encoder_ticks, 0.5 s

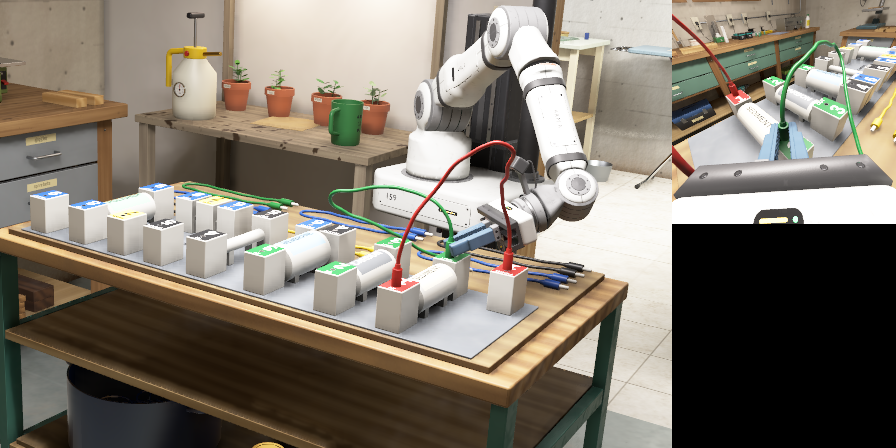R joints -56 55 80 -77 73 -47, 599 421 961, 80 -48 -36, -51 -86 0, 13. Torso joints 512. Base. Camera 1876 1263 1424, -73 -63 -28, -66 75 6
1414,2679,2956,1167,2877,1512,13,512,0,0,2048

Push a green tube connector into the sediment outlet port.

1418,2698,2950,1179,2852,1525,0,511,0,0,2048
